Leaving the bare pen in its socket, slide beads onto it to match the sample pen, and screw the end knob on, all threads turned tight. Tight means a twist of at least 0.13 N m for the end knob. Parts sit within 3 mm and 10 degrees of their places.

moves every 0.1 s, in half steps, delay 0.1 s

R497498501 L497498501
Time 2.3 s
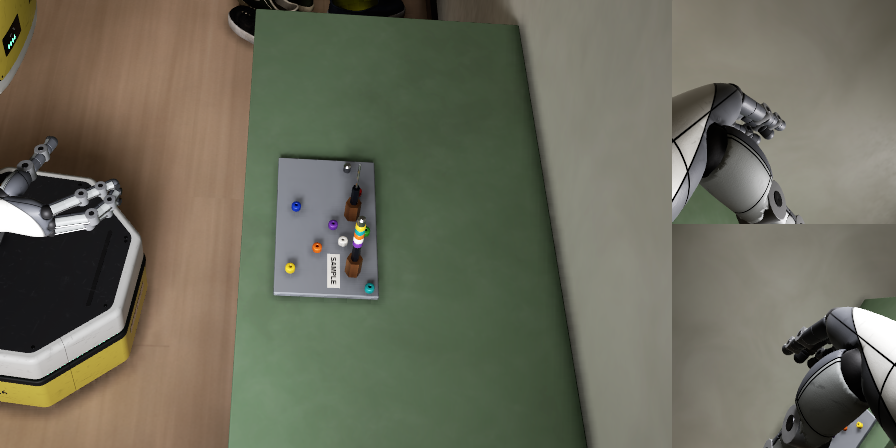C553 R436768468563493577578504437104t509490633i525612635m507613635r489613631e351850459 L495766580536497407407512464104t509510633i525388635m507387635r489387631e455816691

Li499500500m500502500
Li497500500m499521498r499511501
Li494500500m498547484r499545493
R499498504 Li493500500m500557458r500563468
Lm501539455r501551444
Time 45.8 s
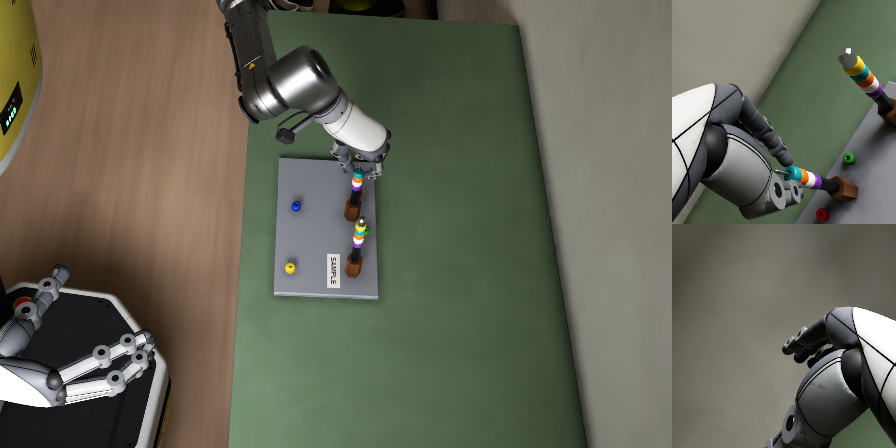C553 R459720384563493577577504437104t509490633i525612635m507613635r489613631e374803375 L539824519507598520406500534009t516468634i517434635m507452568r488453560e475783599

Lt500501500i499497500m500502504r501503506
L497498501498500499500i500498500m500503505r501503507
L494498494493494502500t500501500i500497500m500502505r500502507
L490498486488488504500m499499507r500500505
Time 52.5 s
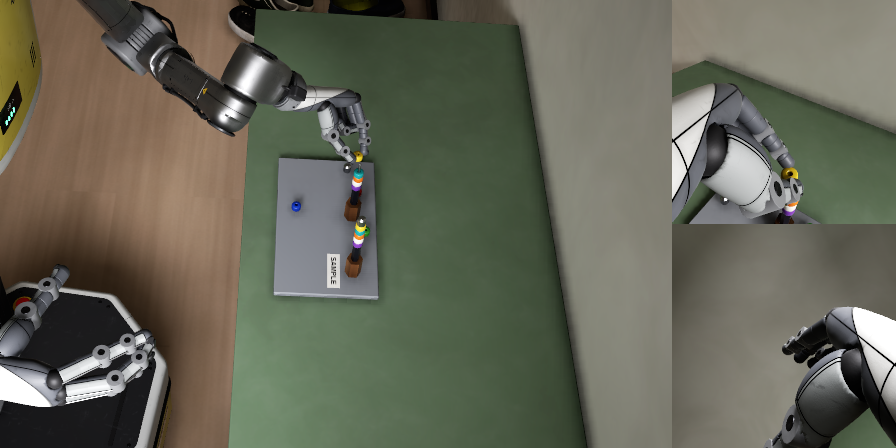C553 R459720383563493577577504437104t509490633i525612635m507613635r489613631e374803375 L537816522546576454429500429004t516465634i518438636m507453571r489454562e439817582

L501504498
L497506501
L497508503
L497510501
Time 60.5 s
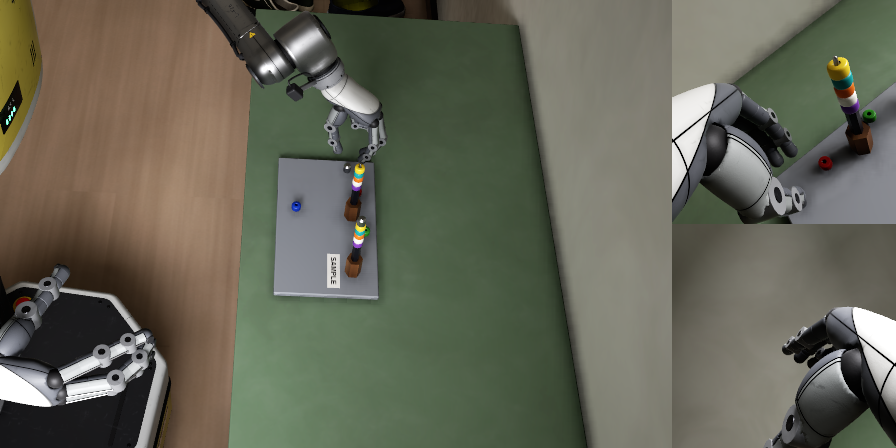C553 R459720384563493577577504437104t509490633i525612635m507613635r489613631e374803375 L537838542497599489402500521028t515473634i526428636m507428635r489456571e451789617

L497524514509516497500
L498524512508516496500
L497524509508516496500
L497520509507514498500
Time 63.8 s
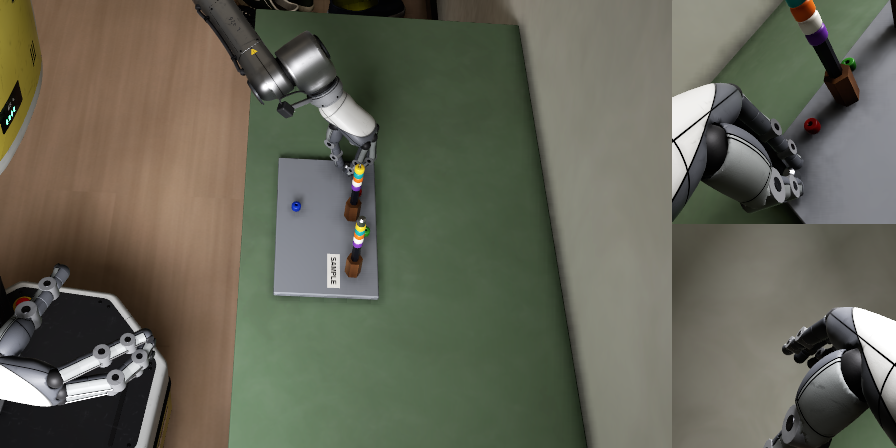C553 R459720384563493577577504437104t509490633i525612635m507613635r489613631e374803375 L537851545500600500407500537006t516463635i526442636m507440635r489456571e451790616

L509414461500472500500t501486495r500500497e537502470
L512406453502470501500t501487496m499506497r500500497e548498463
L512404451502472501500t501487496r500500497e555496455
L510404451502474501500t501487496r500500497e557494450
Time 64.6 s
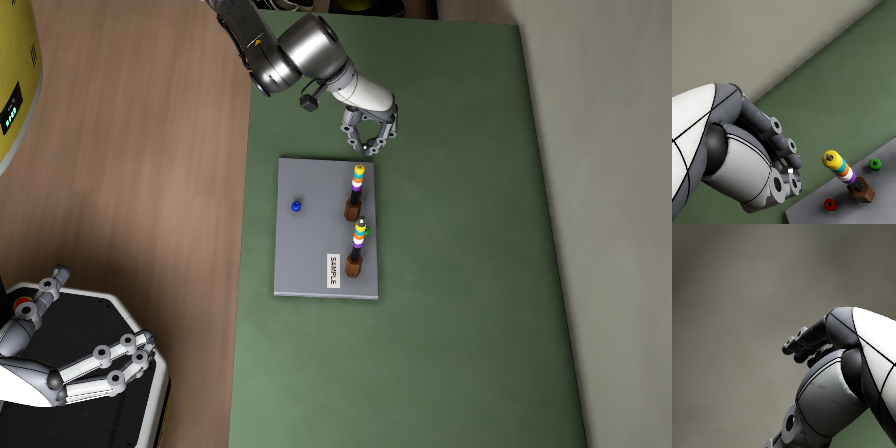C553 R459720383563493577577504437104t509490633i525612635m507613635r489613631e374803375 L541817528500600499400500502004t517462634i526442635m506440635r489455563e468789601

Lt500488496r500499498
Lt500488496r500498499
Lt500487496r500499499
L496500501t500488496
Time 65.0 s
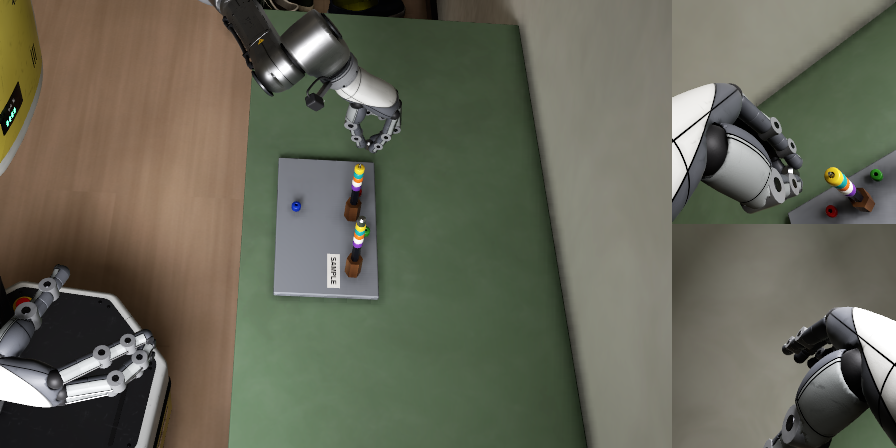C553 R459720384563493577577504437104t509490633i525612635m507613635r489613631e374803375 L542815528500600500400500500004t517462634i526442635m506440635r489454560e470789599

L494500492t500488496
L491500482t500488496
L487500475t500488496
L486500472t500488496
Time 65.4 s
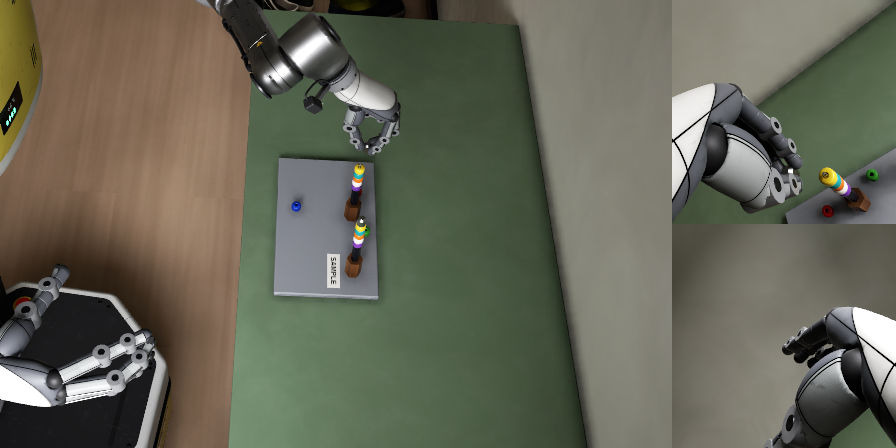C553 R459720384563493577577504437104t509490633i525612635m507613635r489613631e374803375 L541815525500600500400500500004t517462634i526442635m506440635r489453560e470790597

L487498475t499488496
L489500482t499488496
L492502491t499488496
L495504496t499488496
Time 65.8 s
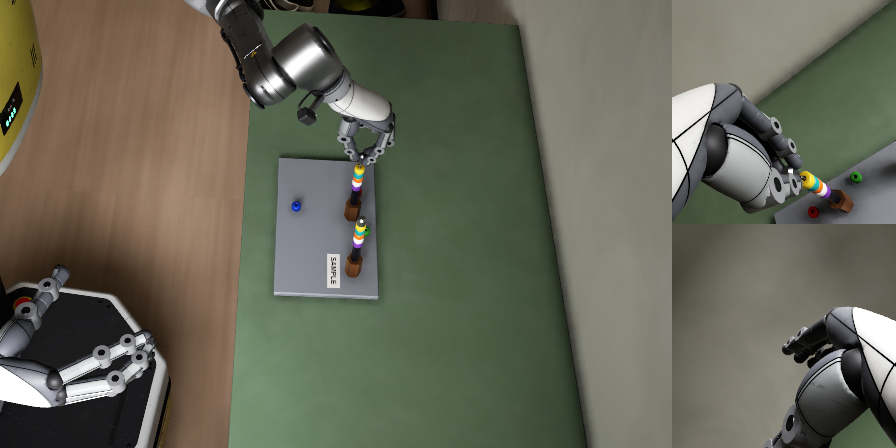C553 R459720383563493577577504437104t509490633i525612635m507613635r489613631e374803375 L539815520500600500400500500004t517462634i526442635m506440635r489453560e471791594

L497506501t499488496
L499508502t499488496
L499508502t499488496
L497508501t499488496
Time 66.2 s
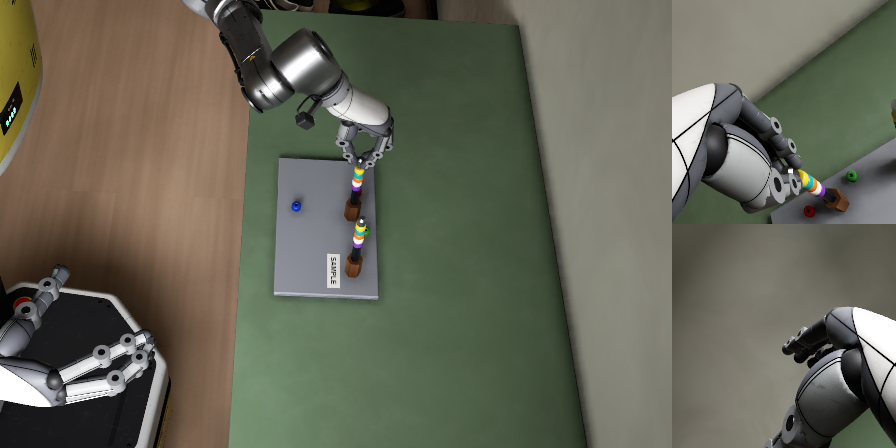C553 R459720384563493577577504437104t509490633i525612635m507613635r489613631e374803375 L539817519500600500400500500004t517462634i526442635m506440635r489453560e471792594

Lt499488496
Lt499488496
Lt498488496
Lt498488496
L499500504500506500500t498486495m500506497
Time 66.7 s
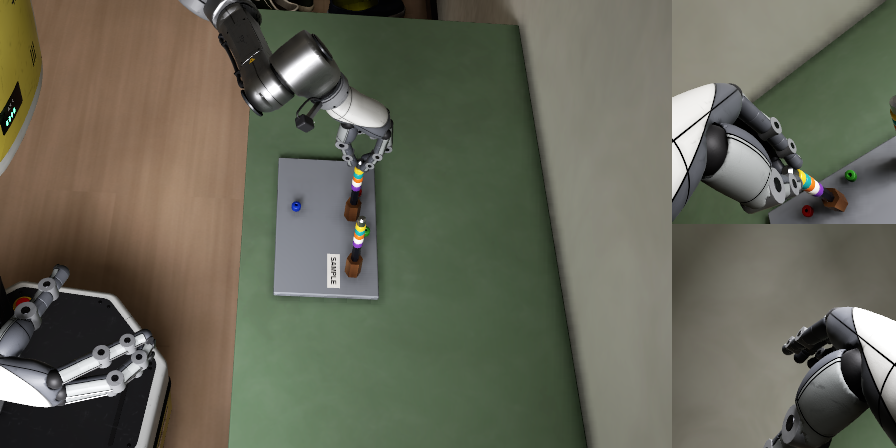C553 R459720384563493577577504437104t509490633i525612635m507613635r489613631e374803375 L539818519500600500400500500004t517462634i526442635m506440635r489453560e470792593

L499500504500540500500t499485495i498508497m500507497e499474542
L496500505500578500500t498485495
L496500507498598499500t498485495
L496500507497602501500t498485495
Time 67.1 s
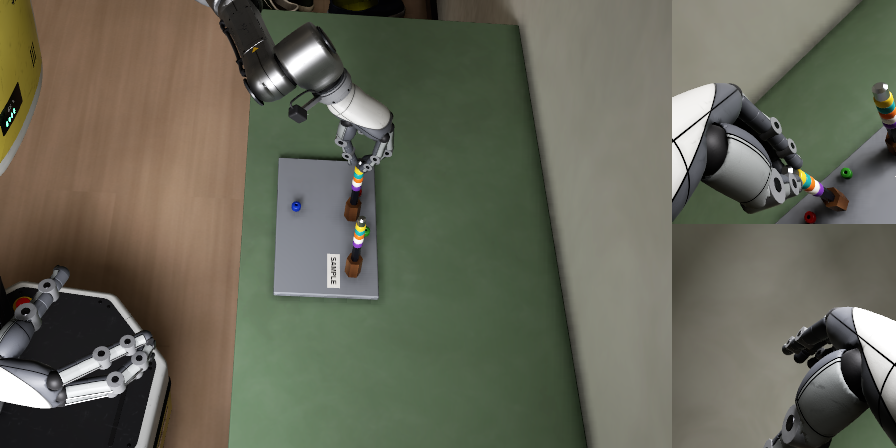C553 R459720383563492577577504437104t509490633i525612635m507613635r489613631e374803375 L539818519500600502404499527004t517461634i526443635m506440635r489453560e470787601

L498500506497602501500t498485495
L499500504497602501500t498485495
L501500504497602501500t498485495
L501498504497602501500t498485495
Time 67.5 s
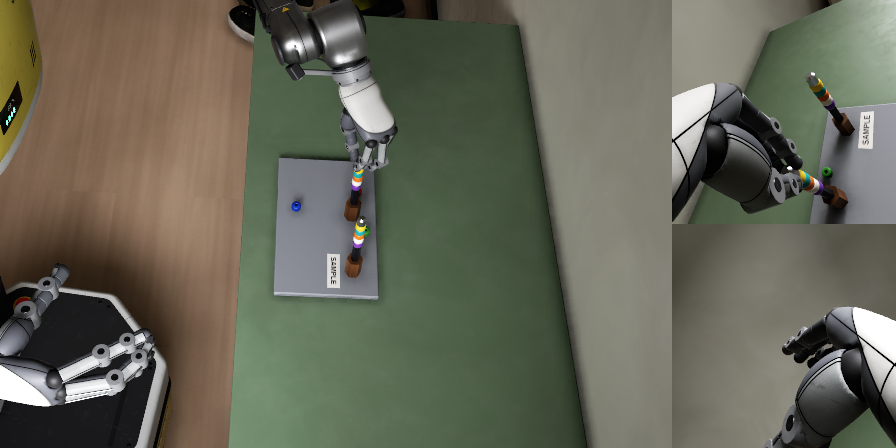C553 R459720384563492577577504437104t509490633i525612635m507613635r489613631e374803375 L538818520501600502446499584004t517461634i526443635m507440635r489453560e474771612

L501498504497602503500t498485495e549460460
L501498503499602504500t498485495
L500498500499602502500t497485495
L500498500499602502500t497485495
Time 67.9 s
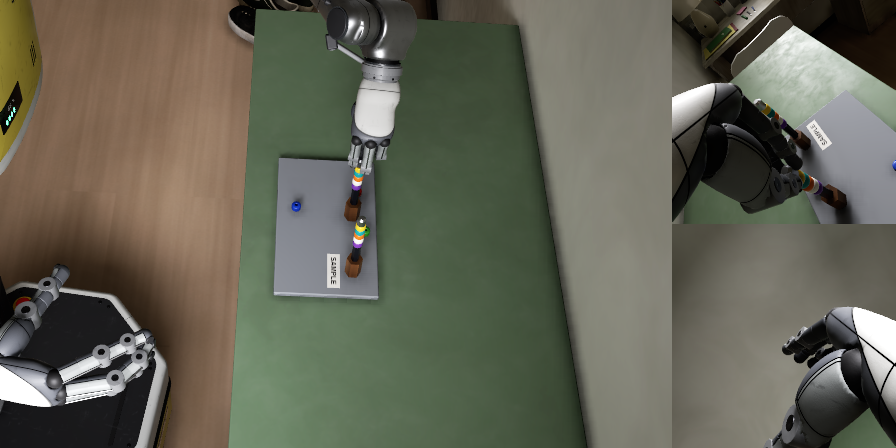C553 R459720384563493577577504437104t509490633i525612635m507613635r489613631e374803375 L539818520501600501516499599004t517461634i526443635m507440635r489453560e484761606

L498498499501604503500t497485495
L499498497501604503500t497485495
L499498497502602501500t497485495
L498498499502596501500t497485495e538472407
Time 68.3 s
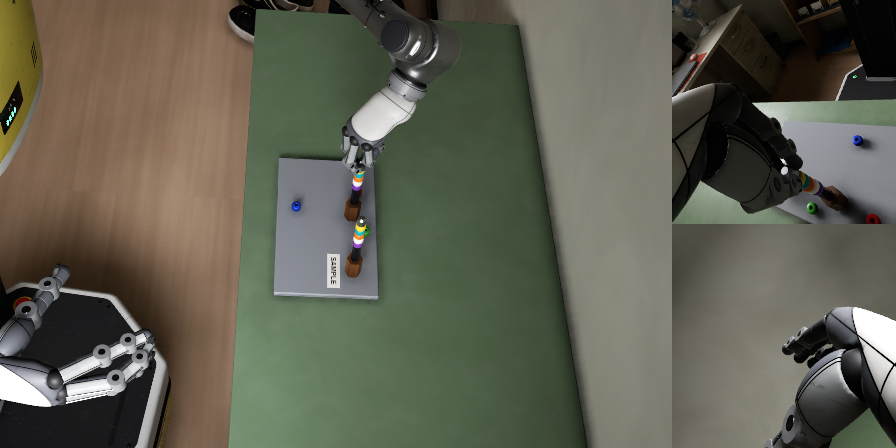C553 R459720384563493577577504437104t509490633i525612635m507613635r489613631e374803375 L539818520500600499584500555003t517461634i526443635m507440635r489453560e496757583

L497498501502562501500t497486495
L499498502502526501500t497489496i499505498m500506497
L499498504t499496499i500502499m500502499
L499498504503500499500t500501500i500499500m500499500
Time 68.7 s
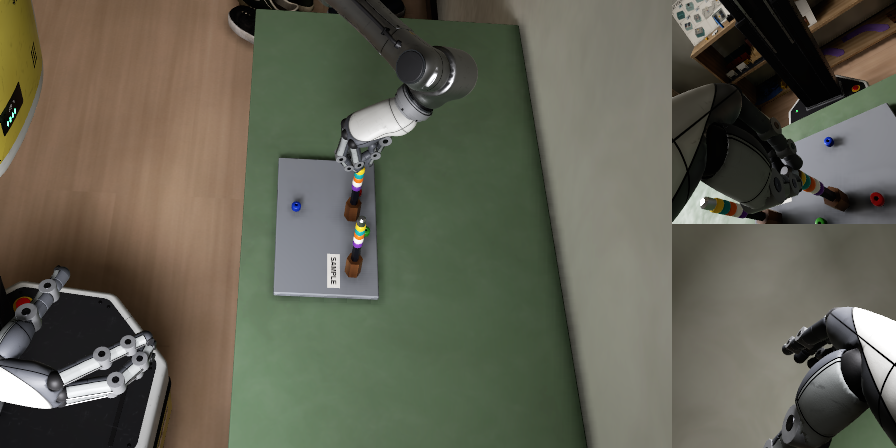C553 R459720383563492577577504437104t509490633i525612635m507613635r489613631e374803375 L539818520500600499598500521004t517461634i526443635m507440635r489453560e499755576

L497498501
Lt500501500i499499500m500499500
L497498501
Lt500503500i500497500m500497500
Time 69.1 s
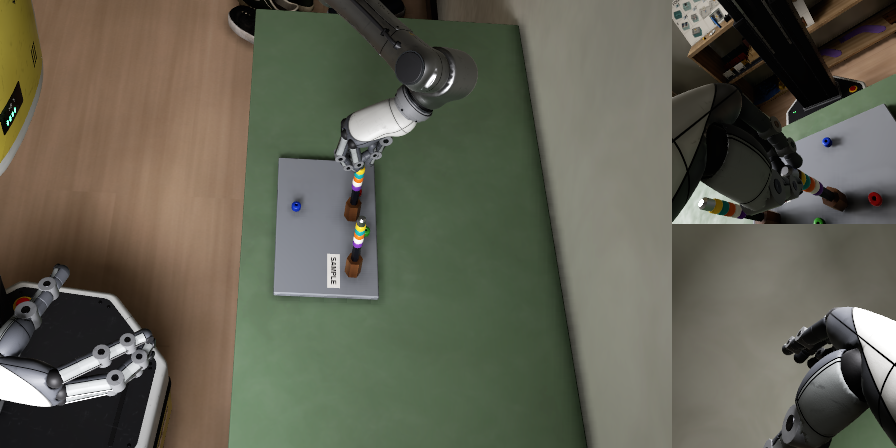C553 R459720384563493577577504437104t509490633i525612635m507613635r489613631e374803375 L539818520500600500598500521007t516463634i526441635m507438635r489453560e499754576

Lt499507500i500491500m500493500r500501503
Lt499507500i500488500m500492500r500501505
Lt499503500i500492500m500495500r500501506
Lt500499500i500497500r500501506
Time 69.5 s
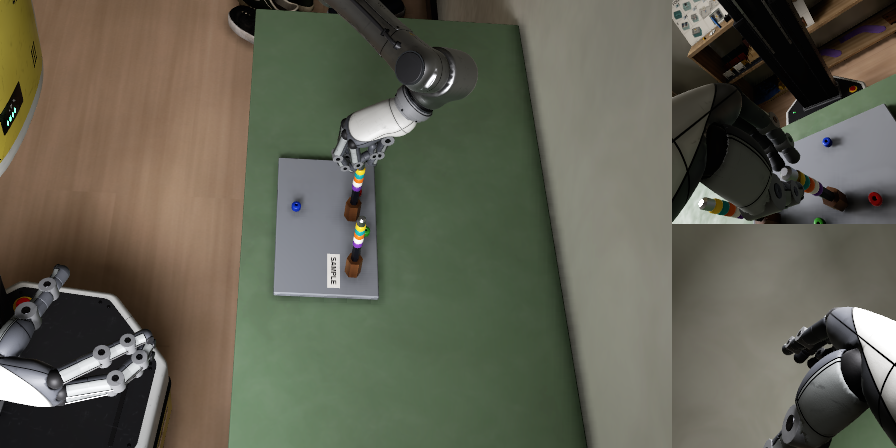C553 R459720384563493577577504437104t509490633i525612635m507613635r489613631e374803375 L539818520500600500598500521021t515469634i526433635m507432635r489454563e499754576

Lr500501505
Li500501500r500501504
hold
hold
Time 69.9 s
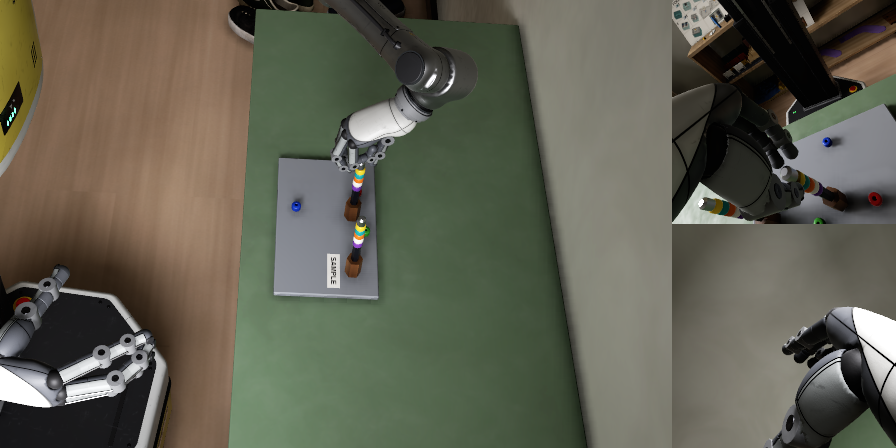C553 R459720384563493577577504437104t509490633i525612635m507613635r489613631e374803375 L539818520500600500598500521022t515468634i526430635m507430635r489456570e499754576

L499500504500454500500e491502533
L499500504500408500500
L498500506498386499500
L496500505496384499500
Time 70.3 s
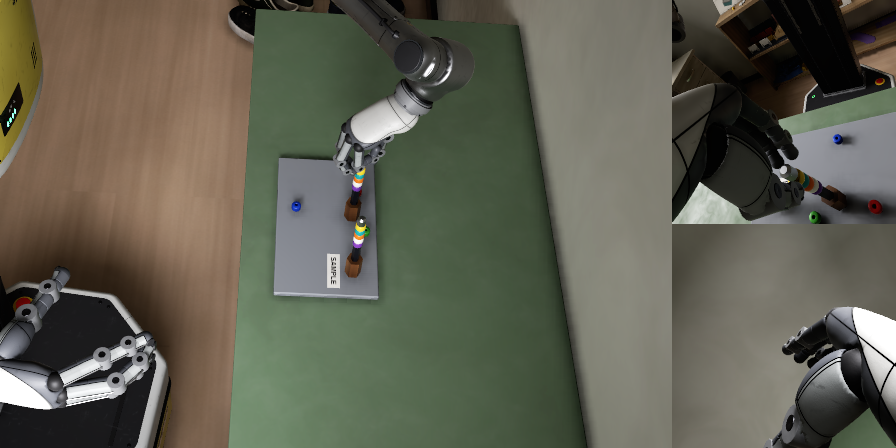C553 R459721383563492577577504437104t509490633i525612635m507613635r489613631e374803375 L539818520500600501586499550022t515468634i526431635m507430635r489456571e497755583

L497500503496382499500r500501501e446510604
L497500503498384499500
L497500501498386499500
L494500500496388499500e439542562
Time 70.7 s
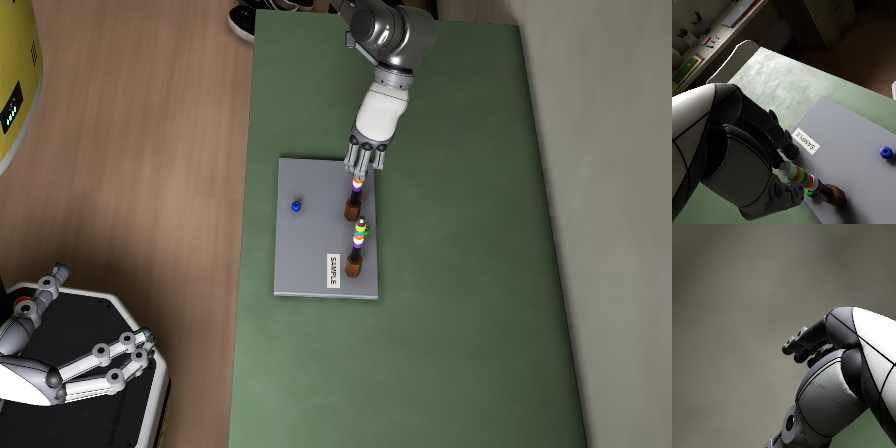C553 R459720384563493577577504437104t509490633i525612635m507613635r489613631e374803375 L539819520500600502521498598022t515468634i526431635m507430635r489457572e486757604

L494498498495390496500e436572540
L494498500495390496500t500499500i500501500m500501500
L494498498497388497500t501496500i500504500m500505500
L497498497499386497500i500505500
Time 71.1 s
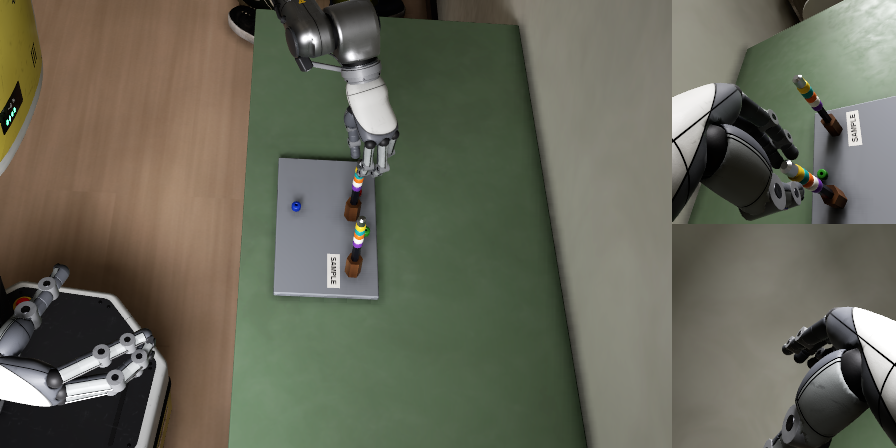C553 R459720384563493577577504437104t509490633i525612635m507613635r489613631e374803375 L539819520499600501445499583022t515468634i526431635m507430635r489457572e474768612

L499498496501384496500t501496500i500505500m500505500
L499498497501386496500t501496500i500505500m500505500
L496498499501420496500t501496500i500504500m500505500
L496498501503464499500t501496500i500503500
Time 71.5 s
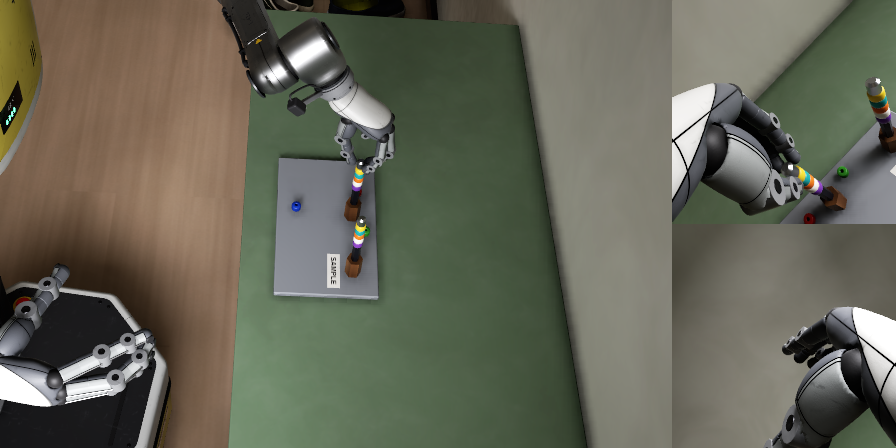C553 R459720384563493577577504437104t509490633i525612635m507613635r489613631e374803375 L539818520499600499400500509009t516463634i526438636m507437636r489457572e471789598

Lt500497499i499502499m500502499r500500499
L497500503503502499500t501491497i499505498m500504497r500500497
L497500501501538498500t501486495i498507497m500506496r500500497
L497500503500582500500t501486495r500500497
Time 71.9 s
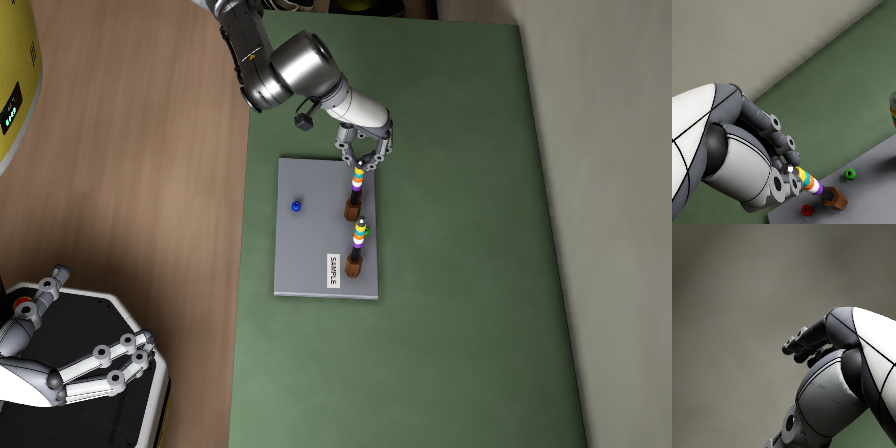C553 R459720384563493577577504437104t509490633i525612635m507613635r489613631e374803375 L538818520500600500400500502006t517461634i525439635m507439635r489457570e471789596

L497498508500610500500t501486496i499508498m499506498r500500497
L497498508497616501500t501487495r500500497
L500498506497614501500t501487496r500500497
L501498504497612501500t500488496i498508497r500499497
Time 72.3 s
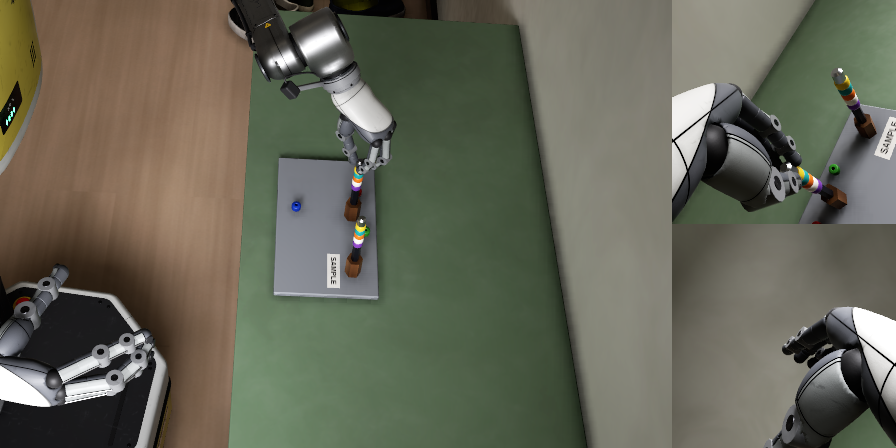C553 R459720384563493577577504437104t509490633i525612635m507613635r489613631e374803375 L538819520500600502431499572003t517459633i526440636m506440635r489457566e474770612

L503498505497610501500t500488496r500499497
L501498503497608503500t500489496i498507497r500499497
L499496502497612503500t500489496m501504498r500499498
L498496499497616503500t500489496
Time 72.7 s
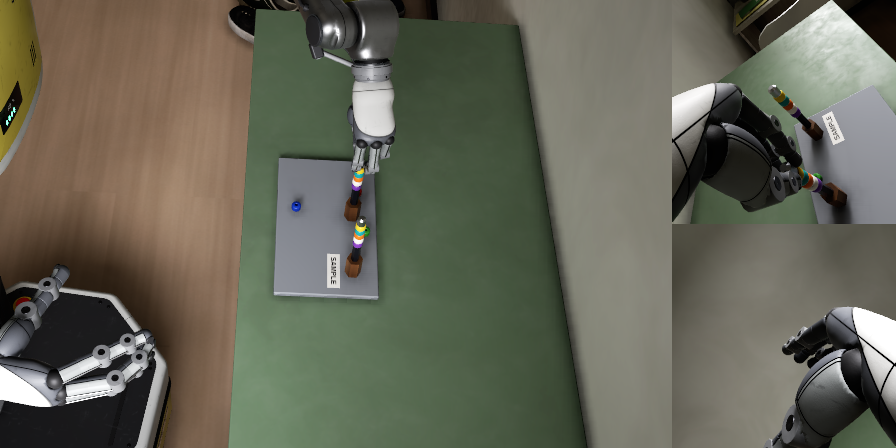C553 R459720384563492577577504437104t509490633i525612635m507613635r489613631e374803375 L539819521501600502492499600003t517459634i526440635m506441634r489456562e481758610

L500496500499616502500t500488496r500498499
L499496497501616503500t500487495
L499496497501616503500t500487495m499505498
L499496497502618501500t500487495
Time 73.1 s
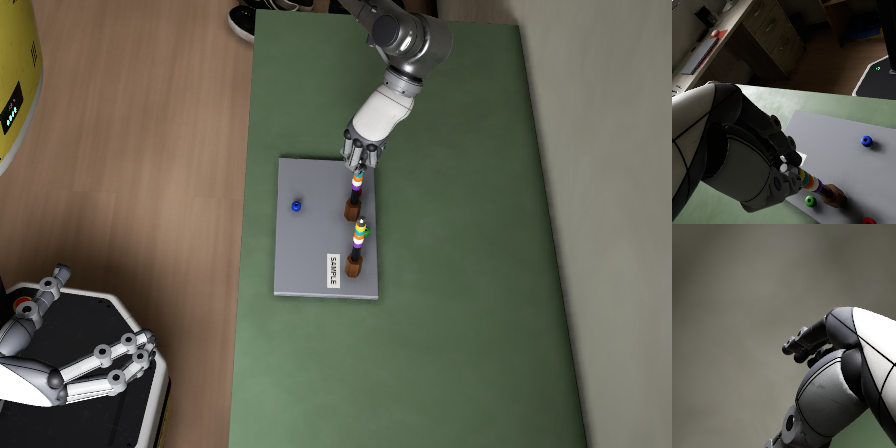C553 R459720384563493577577504437104t509490633i525612635m507613635r489613631e374803375 L539819520501600499575500566003t517459633i526440635m507440634r489454561e496756586

L498496499502588501500t500488496i498508497
L496496501504544501500t500488496
L497496503t500494498i499504499m500503499
Lt500499500i500499500m500499500
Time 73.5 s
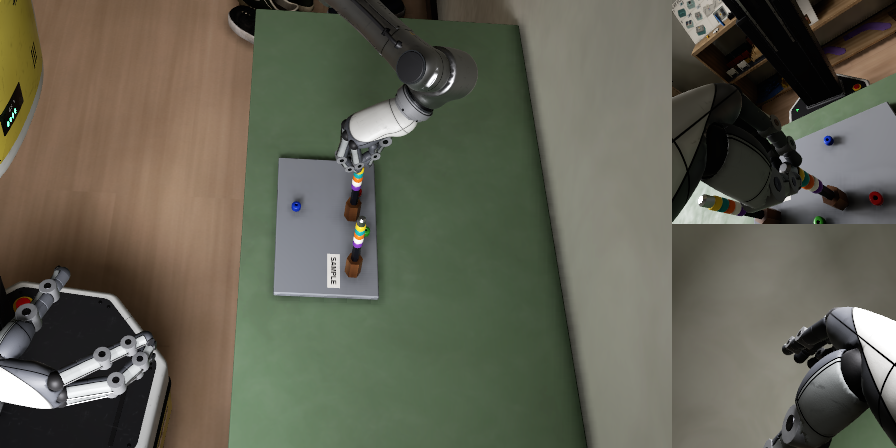C553 R459721383563492577577504437104t509490633i525612635m507613635r489613631e374803375 L539819520500600499598500522003t517459633i526440635m506440635r489454561e499755576

Lt500501500
Li500499500m500499500
Lt500501500m500499500
Li500499500m500498500
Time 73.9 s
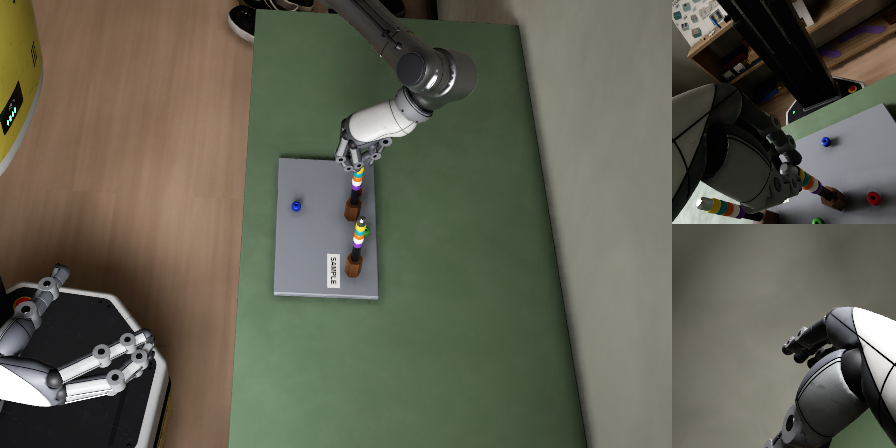C553 R459720384563493577577504437104t509490633i525612635m507613635r489613631e374803375 L539818520500600500598500521007t517461634i526438636m506439635r489454561e499755575

Lt499505500i500494500m500493500r500501501
Lt499507500i499492500m500492500r500502505
Lr500503507
Li500498500r500502507
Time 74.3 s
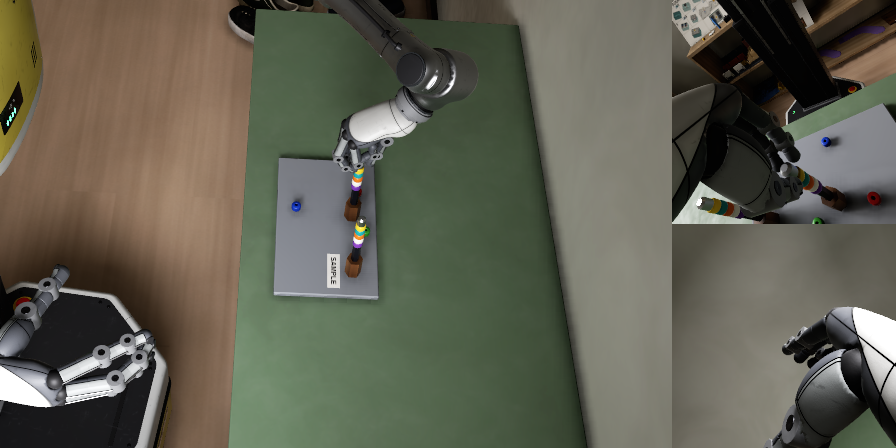C553 R459720384563493577577504437104t509490633i525612635m507613635r489613631e374803375 L539818520500600500598500521019t516467634i526431636m506431635r489455564e499755575

Lr500501505
Lr500500503
hold
Lr500500501
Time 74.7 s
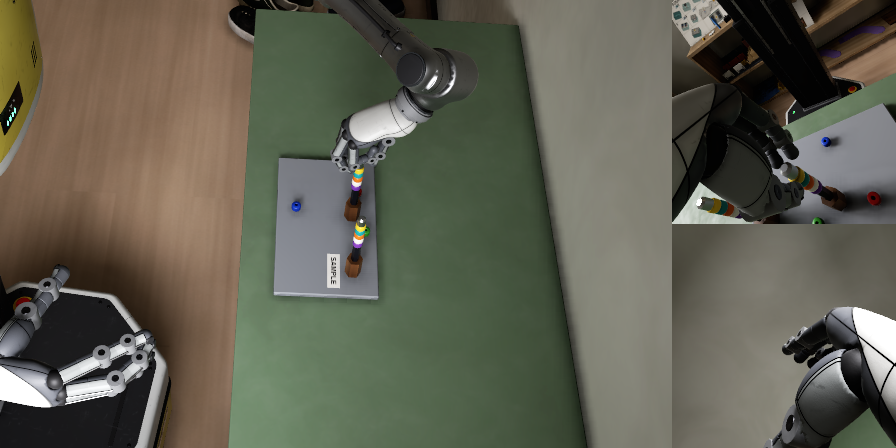C553 R459720384563493577577504437104t509490633i525612635m507613635r489613631e374803375 L539818520500600500598500521022t515468634i526430636m506430635r489457571e499755575

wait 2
L497498503498460499500
L497500503498418499500e479508569
L497500509500398500500i499500500
L496498507498398499500
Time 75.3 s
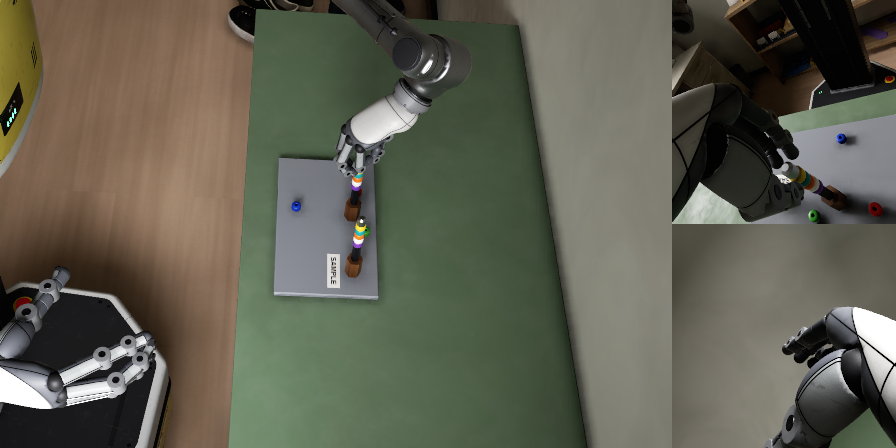C553 R459720384563493577577504437104t509490633i525612635m507613635r489613631e374803375 L539819520500600501578499562022t515468634i526430636m506430635r489457571e495756587

L496498505498398499500
L497498503496398499500
L497498501496398499500e448504584
L497498503496398499500
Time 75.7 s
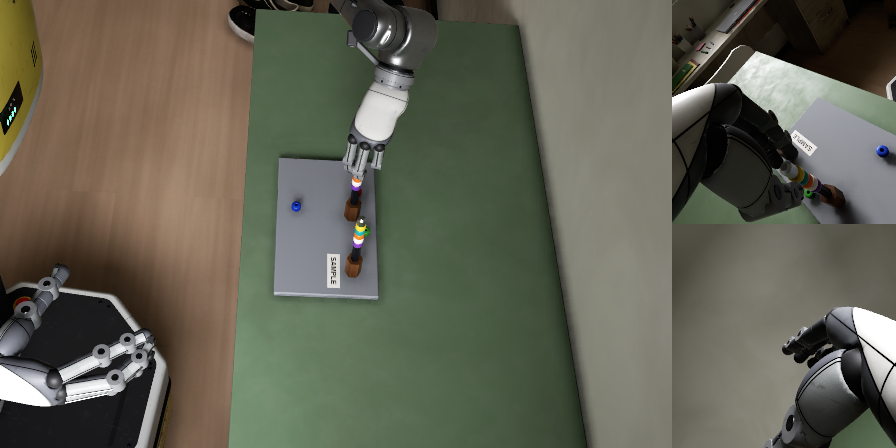C553 R459720384563493577577504437104t509490633i525612635m507613635r489613631e374803375 L539819520500600502526498597022t515469634i525430636m506430635r489457571e488758601

L495498503496398499500
L494498500496398499500
L494498498497398497500e454566516
L494500498499398497500i500502500m501501501
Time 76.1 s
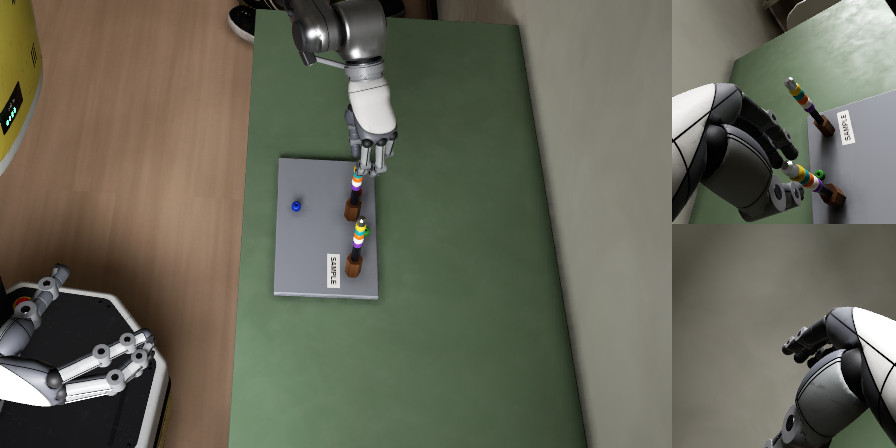C553 R459720384563493577577504437104t509490633i525612635m507613635r489613631e374803375 L538818521499600501455499589022t515469634i525430636m506430635r489457571e478760613

L496500499499398497500t501497501i500506500m501504501
L498500499499398497500m500505500
L498498499501398498500t501496500i500506499m500506499
L498498499503404499500t501495500i500505500m500506500
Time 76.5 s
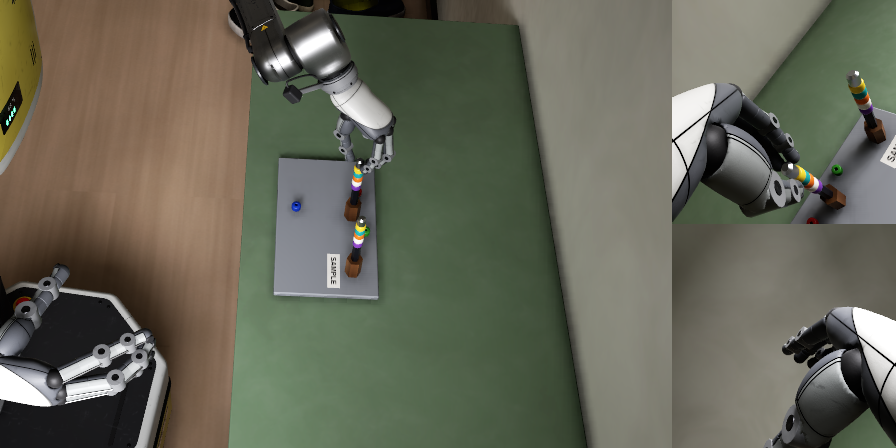C553 R459720384563493577577504437104t509490633i525612635m507613635r489613631e374803375 L538819520499600499407499536015t516466635i525436636m507434635r489457571e472777609

L498498499503438497500t501495500m500505500
L498500499503474497500t501496500
Lt500496499i500502499m500502499
L499500504500506500500t501491497i499504498m500504498r500499498
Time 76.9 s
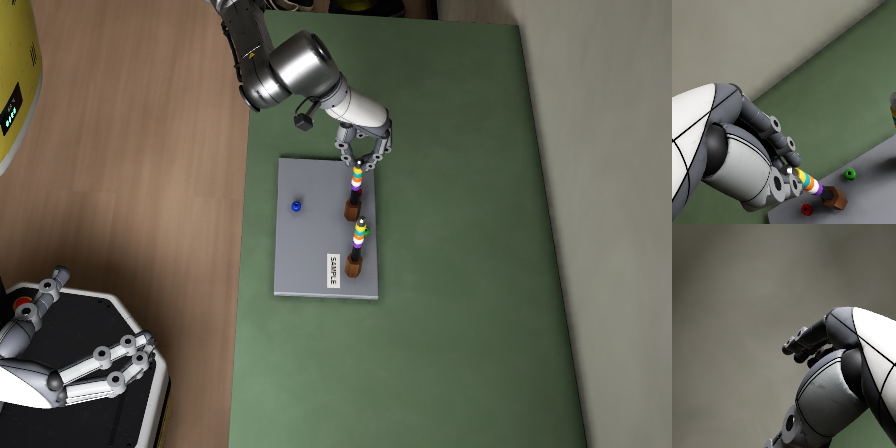C553 R459720383563493577577504437104t509490633i525612635m507613635r489613631e374803375 L538818520500600500400500500008t516463635i525439636m507438636r489457571e472787598

L499500502500542500500t501488495i499506497m499506496r500500497
L499498502500578500500t501489496i499505498m499506497r500500497
L499498504500598500500t501487496i499505498m500506497r500500497e501428572
L498498506498602499500t501488496i499506498r500500497
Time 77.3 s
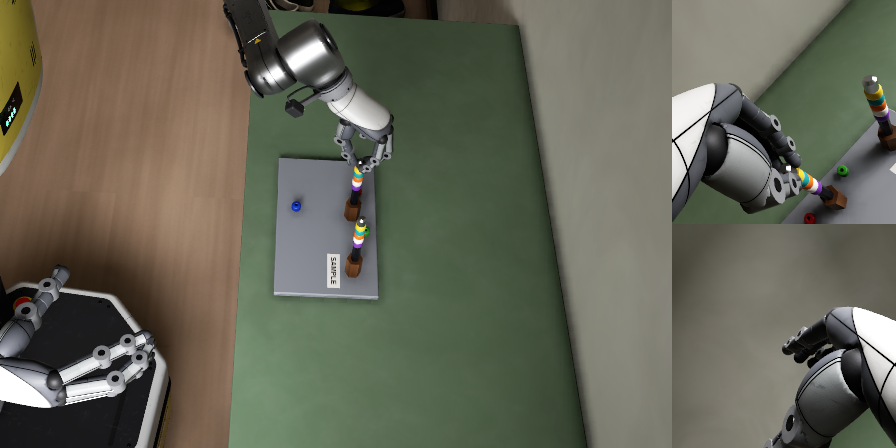C553 R459720384563492577577504437104t509490633i525612635m507613635r489613631e374803375 L538819520500600501410499544004t517460633i525441635m506440634r489457567e472778608

L498496506497602501500t500487496m500506498r500500497
L501496504497602501500t500488496r500499497
L501498503497600501500t500488496m499507497r500499497
L501498504497600501500t500488496r500499497
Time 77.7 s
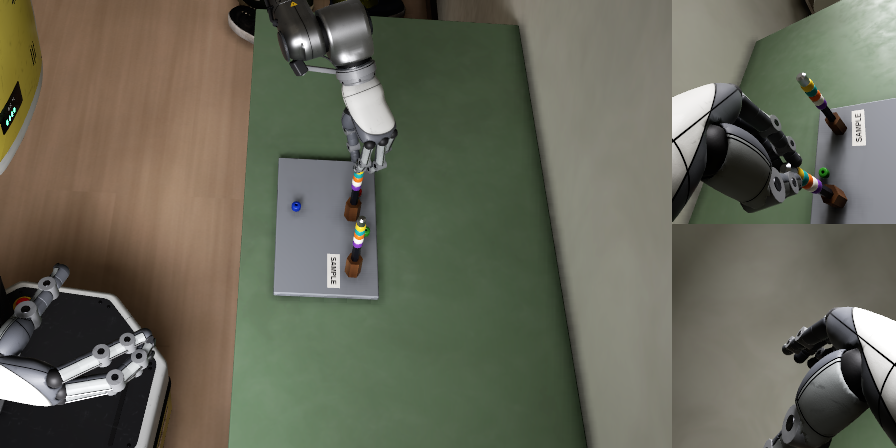C553 R459720384563492577577504437104t509490633i525612635m507613635r489613631e374803375 L538819520500600502463499593003t517460634i526441635m507440635r489456563e478760613

L501496503497602501500t500488496
L500496500497602503500t500488496i498507498r500499498
L498496499499602504500t500488496m500506498
L498496499499602502500t500488496r500498499
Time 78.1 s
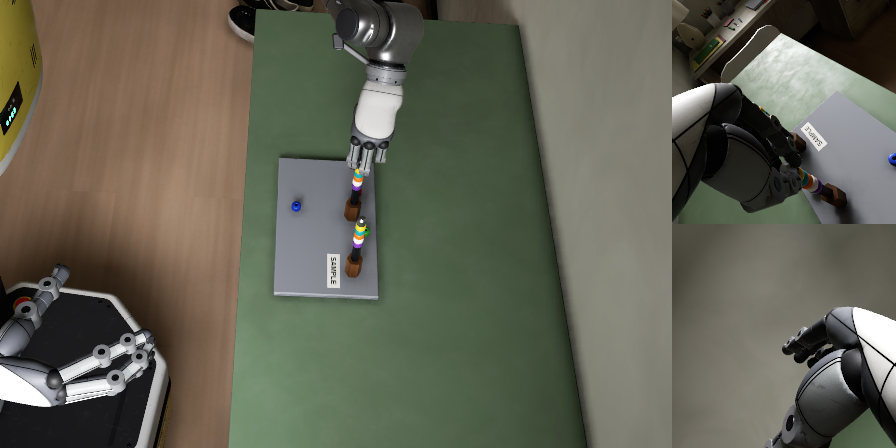C553 R459720384563493577577504437104t509490633i525612635m507613635r489613631e374803375 L539819520501600500525500597003t517460634i526441635m506440635r489455561e486755606

L498496499499604502500t500488495
L498496499502604501500t500488496m500506497
L498496499502602501500t500488496
L498496499502596501500t500488496
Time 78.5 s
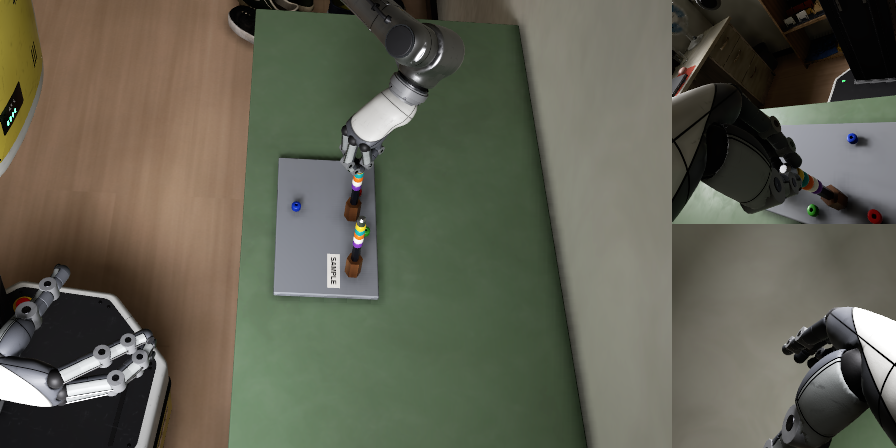C553 R459720384563493577577504437104t509490633i525612635m507613635r489613631e374803375 L539819520501600499588500547003t517460634i525441635m506440635r489453560e497754584

L498496499504562501500t500487496
Lt500490497i499505498m500504498
Lt500497499i500502499m500501499
L497498503500502500500t500501500i500499500m500499500
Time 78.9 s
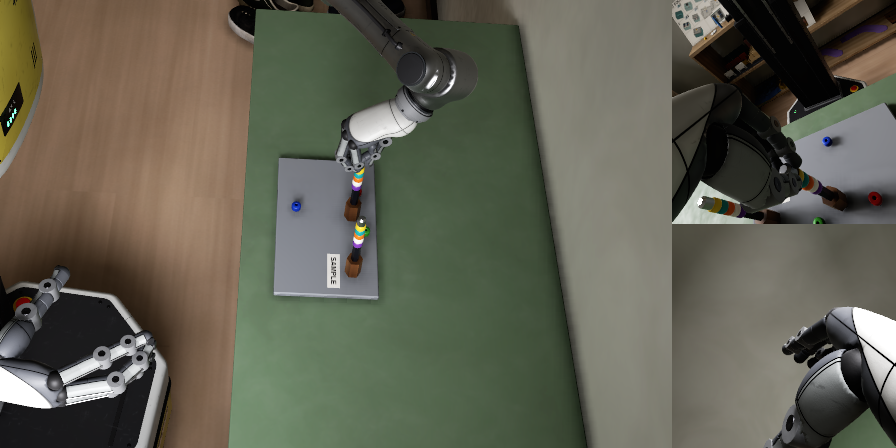C553 R459720384563493577577504437104t509490633i525612635m507613635r489613631e374803375 L539818520500600500598500522004t517461634i526441635m506439635r489453560e500753576

hold
Lt500501500i500499500
Li500499500m500499500
Lt500503500i500497500m500497500
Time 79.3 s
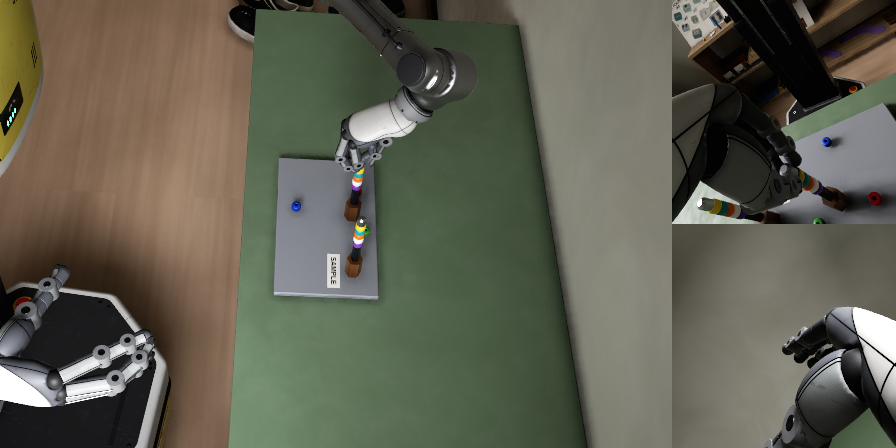C553 R459720383563493577577504437104t509490633i525612635m507613635r489613631e374803375 L539818520500600500598500521008t516463634i526439635m506438635r489453560e500753576

Lt499507500i500491500m500491500r500501503
Lt499506500r500503506
Lm500496500r500503507
Lt500500501r500502507
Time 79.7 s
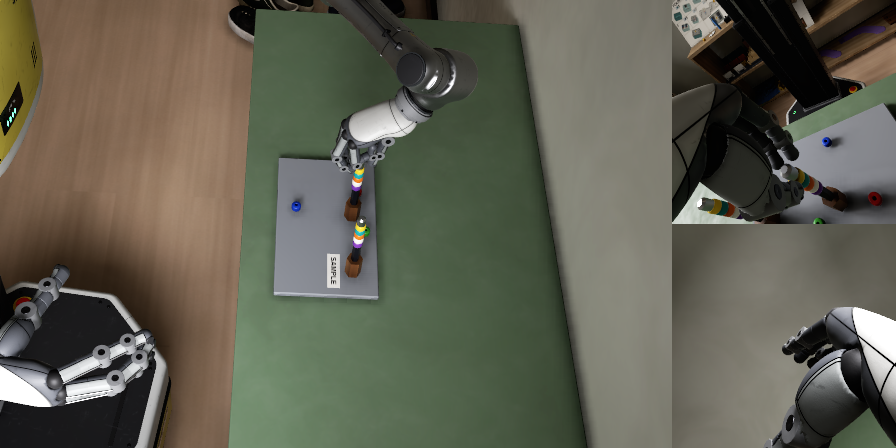C553 R459720384563493577577504437104t509490633i525612635m507613635r489613631e374803375 L539818520500600500598500521022t515469634i526431635m506430635r489455565e500753576

hold
Lt500499500r500500503
hold
hold
L499498504500458500500e492498529
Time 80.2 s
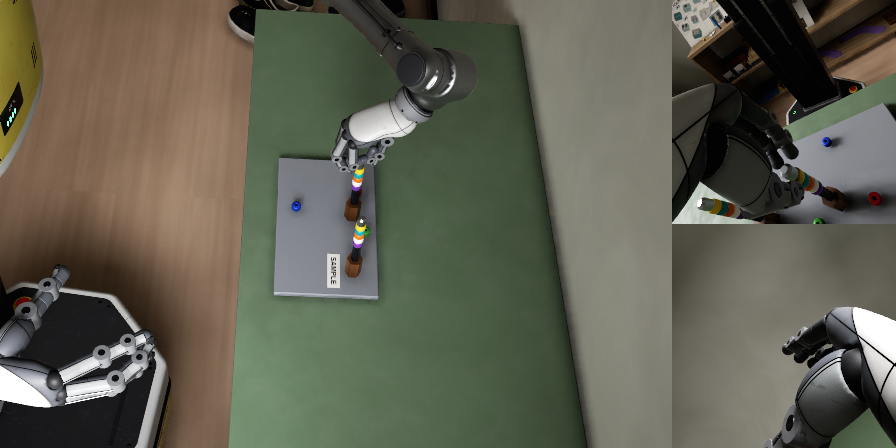C553 R459720384563493577577504437104t509490633i525612635m507613635r489613631e374803375 L539818520500600500598500521021t515468634i526430635m506431635r489457571e500753576

L499500504500416500500
L498498506500398500500
L496500507498396499500e462512595
L496498505498396499500e455506597
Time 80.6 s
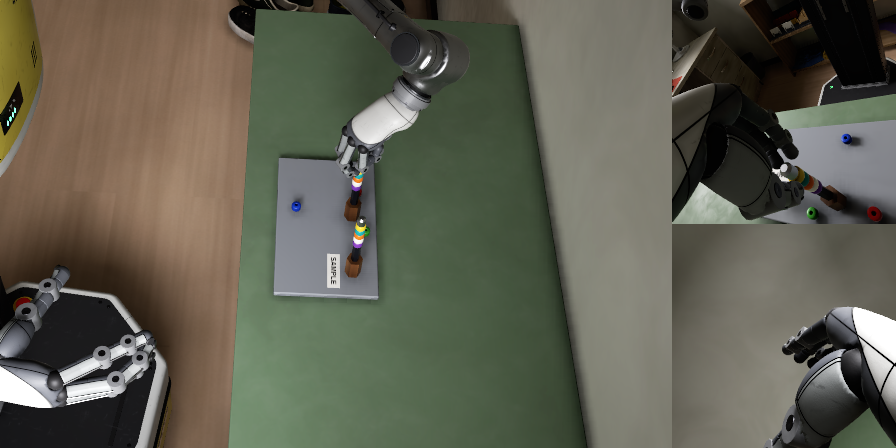C553 R459720384563493577577504437104t509490633i525612635m507613635r489613631e374803375 L539819520500600501572499569021t515468634i526430635m506431635r489456571e494755592

L497498503496396499500
L497498501496396499500
L497500503499396497500
L495500503499396497500
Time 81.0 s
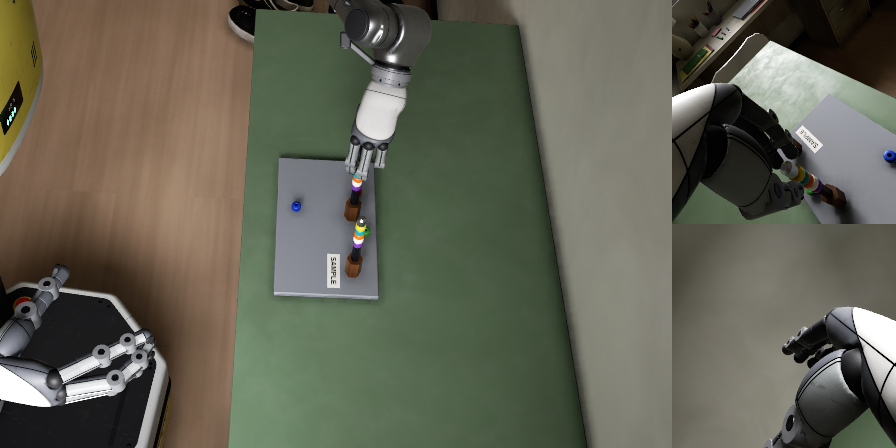C553 R459720384563492577577504437104t509490633i525612635m507613635r489613631e374803375 L539819520500600502515499599021t515468634i526430635m506431635r489456571e486755606

L494498500496396499500
L492498497494398498500
L494498498497398497500t500499500i500502500m500501500
L497500497499396496500t501495500i500505500m500504500
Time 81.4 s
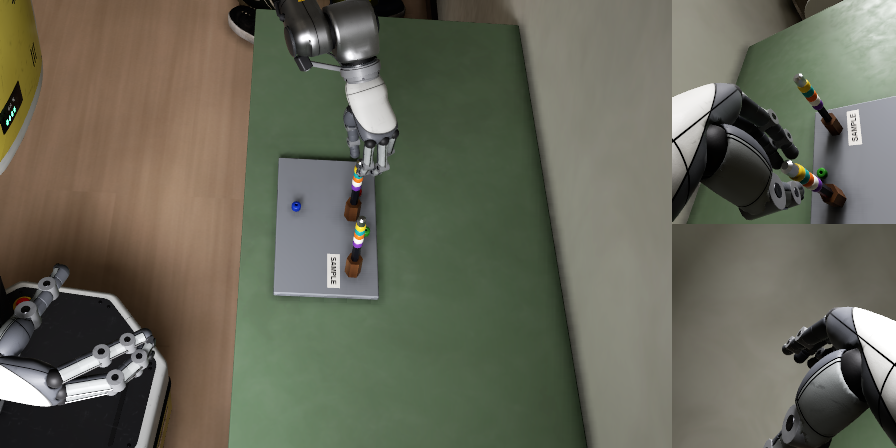C553 R459720384563493577577504437104t509490633i525612635m507613635r489613631e374803375 L538819521498600501444498583021t515468634i526430635m506431635r489456571e477761614

L499498497501396496500i500505500
L498498499501396498500t501496500i500505500m500504500
L498498499501402498500t501496500i500505500m500504500
L498500499501436496500t501496500i500504500m500504500
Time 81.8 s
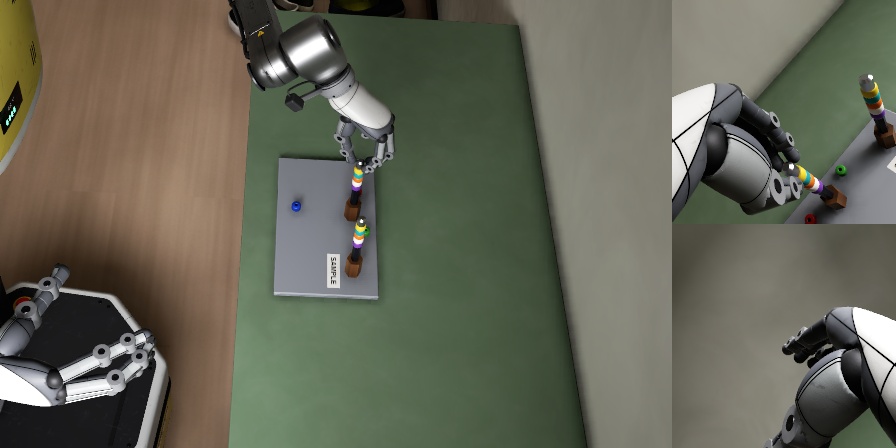C553 R459720384563493577577504437104t509490633i525612635m507613635r489613631e374803375 L538818520499600499401499515011t516463634i526436636m506435635r489456571e474782602

L498500499503474497500t500500499i499501500m500499500
Lt500495498i499503499m500501499r500500499
L497498503502506501500t501489496i499506497m500503498r500500497
L499498504500542500500t500493498i499504498m500502499
